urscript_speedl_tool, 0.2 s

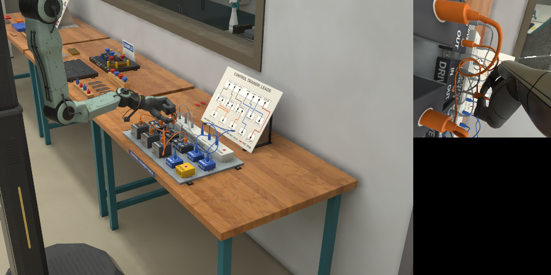R -137 959 2136, 80 46 -37, 44 -3 90, 2, tips 23 40 129, 25 66 132, 8 55 76, -14 51 67. Base. Camera 1078, 0 44 90, 100 -1 0

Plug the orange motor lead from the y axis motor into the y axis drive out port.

speedl(in_tool([0.050, -0.002, 0.024, -0.05, -0.16, 0.12]), a=5)
rq_move(255)
set_thumb([0.000, 0.018, -0.007])
set_index([0.003, -0.014, -0.011])
set_middle([0.000, 0.000, 0.000])
set_ring([0.000, 0.000, 0.000])
set_base([0.000, 0.000, 0.00])
